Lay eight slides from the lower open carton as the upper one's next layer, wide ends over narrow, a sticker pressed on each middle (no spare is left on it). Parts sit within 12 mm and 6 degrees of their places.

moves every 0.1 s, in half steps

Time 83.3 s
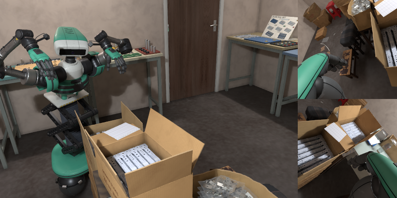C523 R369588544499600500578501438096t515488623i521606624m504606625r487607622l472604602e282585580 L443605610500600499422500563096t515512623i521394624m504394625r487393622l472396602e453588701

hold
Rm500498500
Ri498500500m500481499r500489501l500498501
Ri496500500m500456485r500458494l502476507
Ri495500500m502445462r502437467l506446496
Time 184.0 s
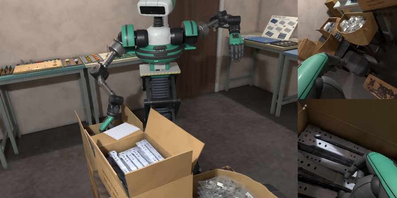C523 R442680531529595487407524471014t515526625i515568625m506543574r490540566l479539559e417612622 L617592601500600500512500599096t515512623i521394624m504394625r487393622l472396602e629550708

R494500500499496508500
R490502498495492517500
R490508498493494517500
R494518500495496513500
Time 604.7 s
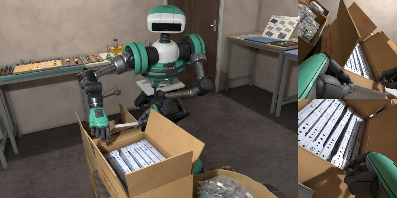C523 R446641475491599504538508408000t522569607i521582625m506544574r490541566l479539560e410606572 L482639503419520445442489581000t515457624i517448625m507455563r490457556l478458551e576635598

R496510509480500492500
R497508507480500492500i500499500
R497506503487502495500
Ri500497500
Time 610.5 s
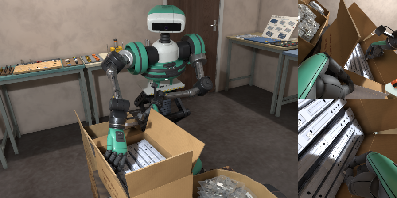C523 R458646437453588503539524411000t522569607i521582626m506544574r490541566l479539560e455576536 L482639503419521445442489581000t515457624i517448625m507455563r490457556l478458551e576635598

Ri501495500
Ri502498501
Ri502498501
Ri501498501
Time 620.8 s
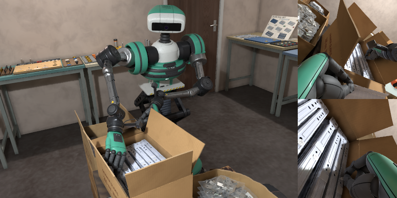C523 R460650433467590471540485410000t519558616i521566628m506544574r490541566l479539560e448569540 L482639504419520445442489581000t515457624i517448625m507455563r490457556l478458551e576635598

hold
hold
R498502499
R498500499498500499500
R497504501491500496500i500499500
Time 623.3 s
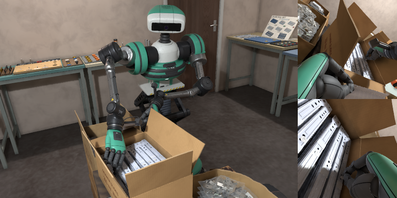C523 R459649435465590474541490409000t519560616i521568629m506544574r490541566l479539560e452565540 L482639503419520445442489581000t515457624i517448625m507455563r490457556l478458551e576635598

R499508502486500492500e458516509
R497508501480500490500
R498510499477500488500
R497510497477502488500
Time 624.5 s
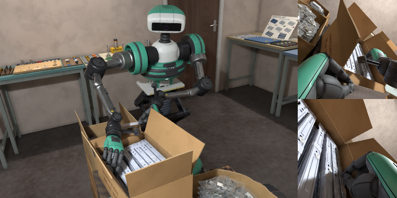C523 R460652432478580443536453420000t519560616i521569628m506544574r490541566l479539560e430584547 L483639503419521445442489581000t515457624i517448625m507455563r490457556l478458551e576635598

hold
R501500503
R503500503499500497500
R503500503
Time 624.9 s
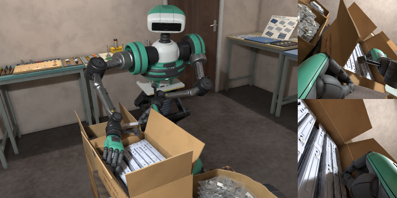C523 R460652432478580443536453420000t519560616i521569628m506544574r490541566l479539560e429585547 L482639503419520445442489581000t515457624i517448625m507455563r490457556l478458551e576635598

hold
hold
hold
hold
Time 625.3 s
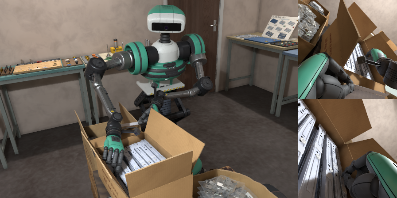C523 R460652433479580443536452420000t519560616i521569628m506544574r490541566l479539560e429585547 L482639503419520445442489581000t515457624i517448625m507455563r490457556l478458551e575635598

hold
hold
Rt499495503
hold
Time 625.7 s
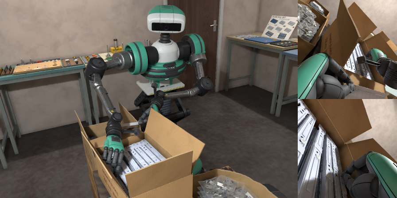C523 R460652433479580443536452420000t519558617i521568628m506544574r490541566l479539560e429585547 L482639503419521445442489581000t515457624i517448625m507455563r490457556l478458551e576635598

Rt499495502
hold
hold
hold
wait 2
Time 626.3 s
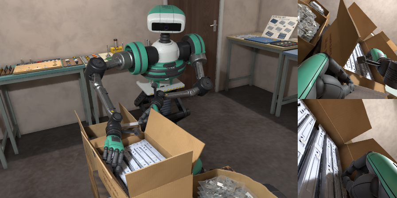C523 R460652433479579443536452420000t518554618i521567628m506544574r490541566l479539560e429585547 L482639503419521445442489581000t515457624i517448625m507455563r490457556l478458551e576635598

hold
Ri500498499
hold
Ri500498500
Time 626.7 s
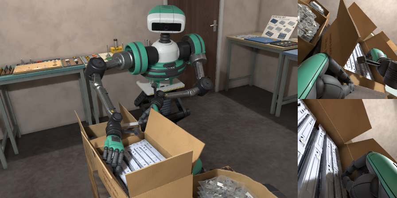C523 R460652433479580443536452420000t518554618i521566627m506544574r490541566l479539560e429585547 L482639503419521445442489581000t515457624i517448625m507455563r490457556l478458551e576635598

Ri500499500
hold
hold
Ri500499500
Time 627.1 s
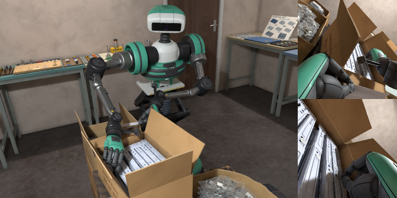C523 R460652433479580443536452420000t518554618i521566628m506544574r490541566l479539560e429585547 L482639503419521445442489581000t515457624i517448625m507455563r490457556l478458551e576635598

Ri500498500
hold
hold
R502502501e509488495
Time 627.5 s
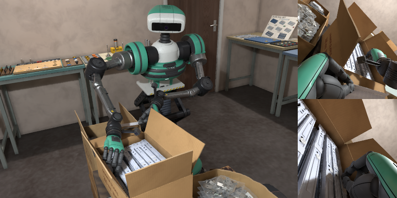C523 R460652433479580443536452420000t518554618i521565628m506544574r490541566l479539560e429585547 L482639503419521445442489581000t515457624i517448625m507455563r490457556l478458551e576635598

Rt500501500e509488495
Rt501502500
Rt501503499
Rt501502500
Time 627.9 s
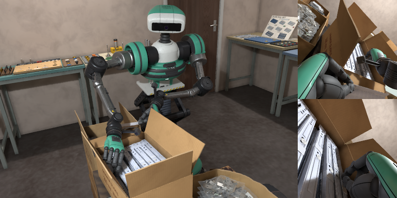C523 R461652433479579443536452420000t518555618i521565628m506544574r490541566l479539560e430583546 L482639503419520445442489581000t515457624i517448625m507455563r490457556l478458551e576635598

Rt501500500
Rt500499501
Rt500497501
R500500500t499495502
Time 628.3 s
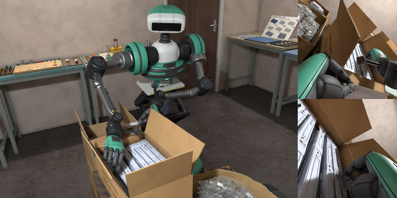C523 R461652433479579443536452420000t518555619i521565628m506544574r490541566l479539560e430583546 L482639503419520445442489581000t515457624i517448625m507455563r490457556l478458551e576635598

Rt499494502
R501502498t499493502
hold
Rt500495502
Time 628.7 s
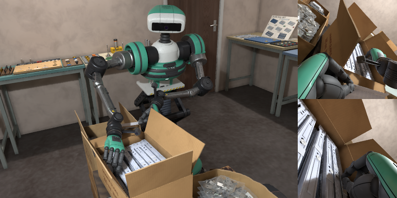C523 R461652433479579443536452420000t517552619i521564628m506544574r490541566l479539560e430583546 L483639503419520445442489581000t515457624i517448625m507455563r490457556l478458551e576635598

Rt501499501
Rt502502500i500499500
R500500500t503504499
Rt503504499i500498499
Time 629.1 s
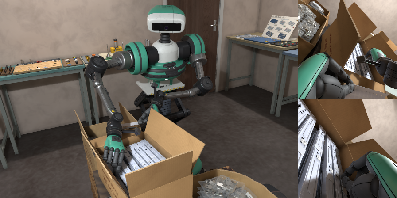C523 R461652433479580443536452420000t519554619i521565628m506544574r490541566l479539560e430583546 L482639503419521445442489581000t515457624i517448625m507455563r490457556l478458551e576635598

hold
Rt501502500
Rt500500501
R500500500t498497501
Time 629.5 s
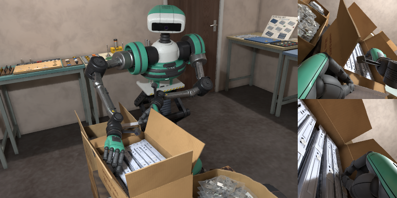C523 R461652433479580443536452420000t519555619i521565627m506544574r490541566l479539560e430583546 L482639503419521445442489581000t515457624i517448625m507455563r490457556l478458551e576635598

R500502500
hold
hold
hold
hold
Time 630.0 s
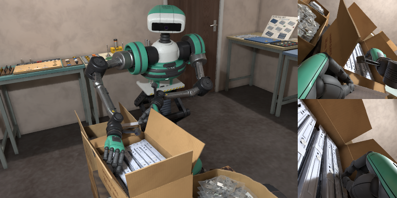C523 R461652433479579443536452420000t518554619i521565627m506544574r490541566l479539560e431583546 L482639503419520445442489581000t515457624i517448625m507455563r490457556l478458551e576635598

R498504499e508490497
hold
hold
hold
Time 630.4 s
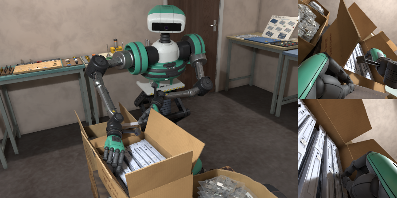C523 R461652433479579443536452420000t518554619i521565627m506544574r490541566l479539560e431582546 L483639504419520445442489581000t515457624i517448625m507455563r490457556l478458551e576635598

Rt501500500i500504501
Rt501499500i499504500
hold
R500502500t501496502i499502500
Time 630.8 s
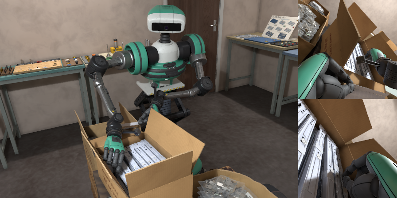C523 R461653433479580443536452420000t518555618i520568627m506544574r490541566l479539560e431582546 L482639503419520445442489581000t515457624i517448625m507455563r490457556l478458551e576635598

Rt501495502i500504500
Rt502495502i501505500
Rt502494502i501504500
Rt503496502i501505500
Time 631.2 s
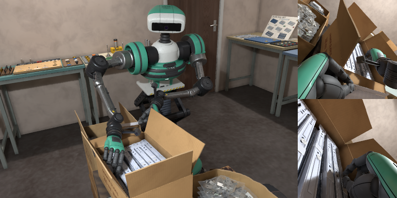C523 R461652433479579443535452420000t518554618i521573628m506544574r490541566l479539560e431582546 L482639503419520445442489581000t515457624i517448625m507455563r490457556l478458551e576635598

Rt503498501i501505500
Rt503500501i500505501
Rt502501500i500503500
Rt502502500i500502500
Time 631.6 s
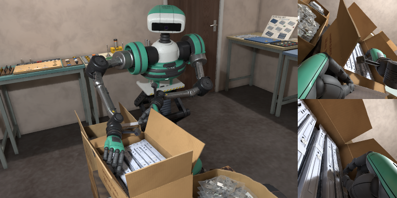C523 R461653433479580443535452420000t520556617i521579628m506544574r490541566l479539560e431582546 L482639503419520445442489581000t515457624i517448625m507455563r490457556l478458551e576635598

Rt500500501
Rt498498501
Rt496495502
Rt495492503
Rt496492503
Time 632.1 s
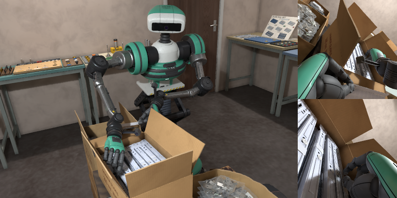C523 R461653433479580443536452420000t517555618i521579628m506544574r490541566l479539560e432582546 L482639503419520445442489581000t515457624i517448625m507455563r490457556l478458551e576635598

Rt498492503
Rt501493503e494508504
Rt504495502
R497502501502500501500t506497501e491510507
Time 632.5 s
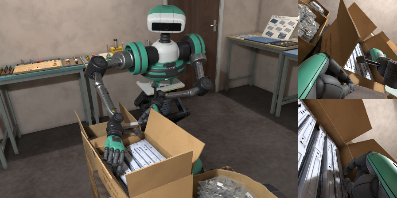C523 R461652433479579443536452420000t515553619i521579628m506544574r490541566l479539560e431583546 L483639503419520445442489581000t515457624i517448625m507455563r490457556l478458551e576635598

R497496501507500503500t506500501e494502504
R499488502516500504500t507502500e501482503
R503486503521498506500t505503499e516464493
R505488504523498507500t501503499e531448487
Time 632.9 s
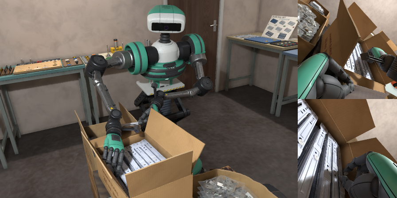C523 R460651433477584451537461416000t523554618i521580628m506544574r490541566l479539560e431580546 L482639503419521445442489581000t515457624i517448625m507455563r490457556l478458551e576635598

R502490505523500507500t496501499
R500490504522500509500t495499500
R501492503522500509500
R503492503520500508500
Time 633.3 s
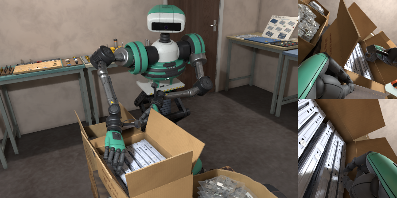C523 R460650435472589465540478411000t519555618i521580628m506544574r490541566l479539560e443568542 L482639503419521445442489581000t515457624i517448625m507455563r490457556l478458551e575635598

R502488501517500507500e576458488
R501490503515500506500e547482491
R501496503513500505500e507502499
R500498504515500506500
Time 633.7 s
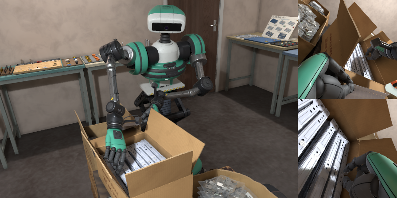C523 R460648435468591475541489409000t519554618i521580628m506544574r490541566l479539560e453563540 L483639503419520445442489581000t515457624i517448625m507455563r490457556l478458551e576635598

R498496506518502509500
R498496506522500511500
R500494504523500512500
R500494506523500512500
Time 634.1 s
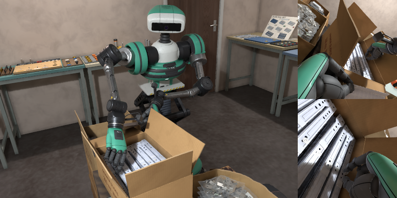C523 R459647436461591488540505409000t519554618i521580628m506544574r490541566l479539560e450568539 L482639503419521445442489581000t515457624i517448625m507455563r490457556l478458551e576635598

R500494504521500513500
R500496504519500512500
R500498504512500507500
hold
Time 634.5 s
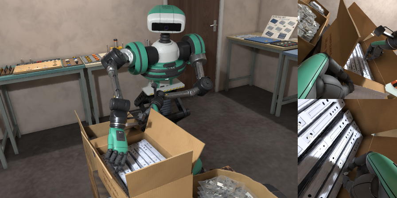C523 R459647438454589499540520410000t519554618i521580628m506544574r490541566l479539560e455572537 L482639503419521445442489581000t515457624i517448625m507455563r490457556l478458551e576635598

R500498500
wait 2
Rt502509494
Rt502510493
Rt502510493
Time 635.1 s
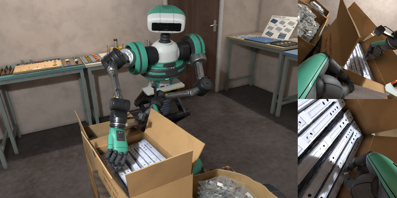C523 R459646438454589500539520410000t520561614i521580628m506544574r490541566l479539560e455572537 L482639503419521445442489581000t515457624i517448625m507455563r490457556l478458551e576635598

Rt502509493
hold
Rt501506496
Rt501504497
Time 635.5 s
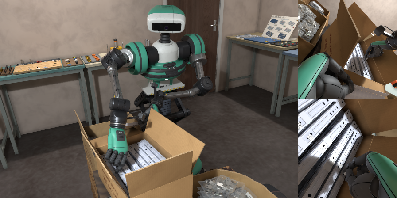C523 R459646438454589500539520410000t522569608i522580628m506544574r490541566l479539560e455572537 L482639503419521445442489581000t515457624i517448625m507455563r490457556l478458551e576635598

Rt500503498
Rt500503497
Rt501501499
Rt501499500
hold
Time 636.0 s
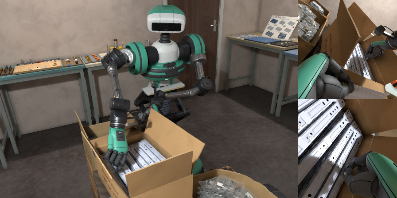C523 R459646438454589500539520410000t523570607i522580628m506544574r490541566l479539560e455572537 L482639503419521445442489581000t515457624i517448625m507455563r490457556l478458551e576635598

Ri500502499
Ri501495500
Ri501497501
Ri501498501
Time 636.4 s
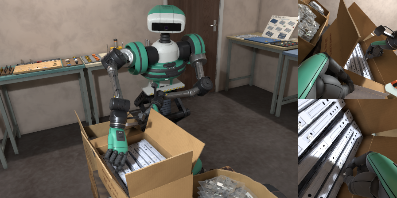C523 R459646438454589500539520410000t523569607i523578628m506544574r490541566l479539560e455572537 L482639503419521445442489581000t515457624i517448625m507455563r490457556l478458551e576635598

Ri500496500
Ri500495500
Ri500495499
Rt501501499i500495499
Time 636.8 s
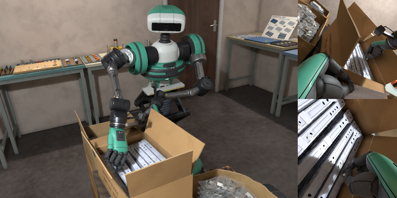C523 R459646438454589500539520410000t523568608i523576628m506544574r490541566l479539560e455572537 L482639503419521445442489581000t515457624i517448625m507455563r490457556l478458551e576635598

Ri500495500
Ri500497500
Rt499503497
Rt499505496i499495500
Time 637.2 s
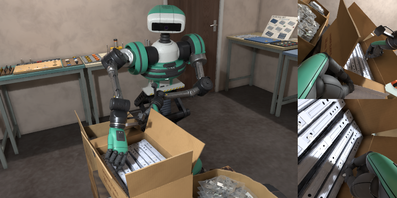C523 R459646438454589500539520410000t523569607i523575628m506544574r490541566l478539560e455572537 L482639503419521445442489581000t515457624i517448625m507455563r490457556l478458551e576635598

Ri499496500
Ri498502500
Ri500495499
hold
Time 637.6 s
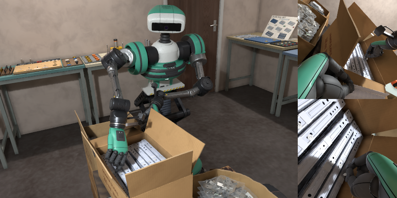C523 R459646438454589500539520410000t523570606i522576628m506544574r490541566l479539560e455572537 L482639503419521445442489581000t515457624i517448625m507455563r490457556l478458551e576635598

Ri500495500
Ri500497500
hold
Rt500502498i500496500
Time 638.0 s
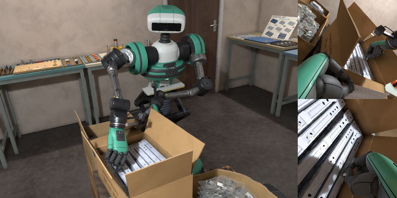C523 R459646438454589500539520410000t523570607i523576628m506544575r490541566l478539560e455572537 L482639503419521445442489581000t515457624i517448625m507455563r490457556l478458551e576635598

Rt500502498
hold
Ri500495500
Rt500502498
